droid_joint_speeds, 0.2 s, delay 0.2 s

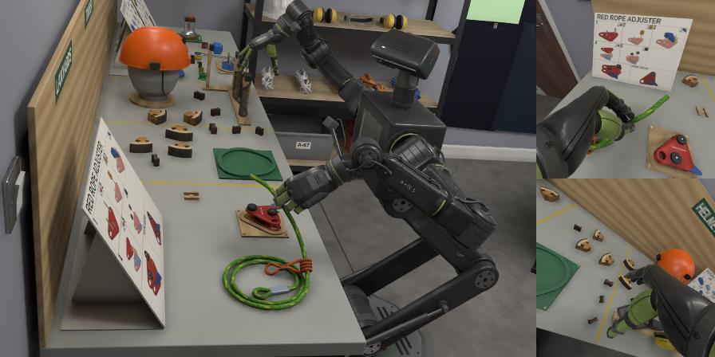R joints 123 67 -74 113 -89 104 -130, 395 -304 1081, 0 1 -100, 100 -9 0, 96, tips 15 -12 123, 21 106 124, 4 106 125, -13 107 122, -28 104 102. L joints 137 94 -109 110 88 -68 63, 451 417 996, 31 -52 -80, -85 -52 1, 5, tips 15 -33 125, 24 -53 126, 6 -53 127, -10 -43 56, -22 -42 51. Torso joints 259. Base. Camera 782 1623 1659, -21 -87 -44, -98 18 12

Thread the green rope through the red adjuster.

[0.00, 0.00, 0.00, 0.00, 0.00, 0.00, 0.00, 0.00, 0.000, 0.000, 0.000, 0.000, 0.000, 0.000, 0.000, 0.000, 0.000, 0.000, 0.000, 0.000, 0.000, 0.000, 0.000, -0.20, -0.12, -0.10, -0.04, -0.01, 0.05, -0.48, 1.00, 0.000, 0.000, 0.000, 0.000, 0.000, 0.000, 0.000, 0.000, 0.000, 0.000, 0.000, 0.000, 0.000, 0.000, 0.000, 0.000, 0.000, 0.000, 0.00]
